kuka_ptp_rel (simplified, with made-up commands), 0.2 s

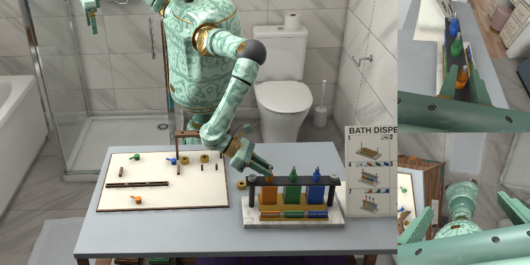R joints 133 27 -102 89 -96 119 -159, 443 -119 439, 0 0 -100, 0 -100 0, 110. L joints 22 107 -69 95 -148 104 115, 73 741 170, -69 52 -50, 60 80 -1, 22. Torso joints 384. Base. Camera 668 1741 1032, -29 -80 -53, -93 36 -3

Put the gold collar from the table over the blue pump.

R: PTP_REL {A1 0.03, A2 0.12, A3 0.02, A4 0.13, A5 0.00, A6 -0.01, A7 0.02}
L: PTP_REL {A1 0.04, A2 1.16, A3 0.41, A4 0.81, A5 0.29, A6 0.35, A7 -0.56}
